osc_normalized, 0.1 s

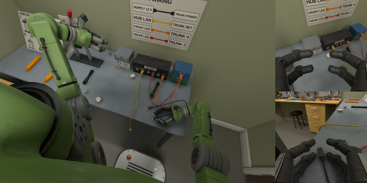R 389 5 787, -37 86 -36, 92 40 0, 23, tips 18 -19 146, 18 20 147, -18 20 147, -18 -20 147. L 544 389 1105, 71 -30 -64, -39 -92 0, 32, tips 18 24 130, 18 -24 131, -18 -24 131, -18 23 131. Base. Camera 98 25 1491, 50 19 -84, 35 -94 0

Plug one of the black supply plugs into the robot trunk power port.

[0.000, 0.000, 0.000, 0.000, 0.000, 0.000, 0.76, 0.000, 0.019, 0.000, 0.000, -0.013, 0.000, 0.000, -0.012, 0.000, 0.000, 0.019, 0.000, 0.000, 0.000, 0.000, 0.000, 0.000, 0.000, 0.50, 0.000, 0.000, 0.000, 0.000, 0.000, 0.000, 0.000, 0.000, 0.000, 0.000, 0.000, 0.000, 0.000, 0.000, 0.000]
